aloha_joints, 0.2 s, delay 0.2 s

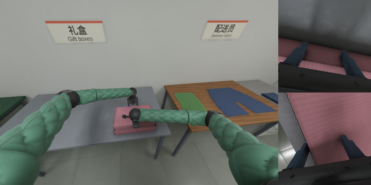R joints 54 33 -85 119 36 -88 -9, 622 -10 110, 34 2 -94, 94 4 34, 76. L joints 74 19 -102 73 79 -69 61, 859 2 53, 0 0 -100, 5 -100 0, 80. Torso joints 848. Base. Camera 153 -8 819, 78 -6 -63, -8 -100 0
[1.298, 0.324, -1.783, 1.282, 1.387, -1.210, 1.067, 0.73, 0.937, 0.576, -1.475, 2.069, 0.629, -1.536, -0.154, 0.69, 0.848, 0.000, 0.000, 0.000]

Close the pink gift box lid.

[1.298, 0.325, -1.784, 1.287, 1.386, -1.210, 1.069, 0.73, 0.925, 0.576, -1.484, 2.073, 0.624, -1.542, -0.147, 0.91, 0.848, 0.000, 0.000, 0.000]
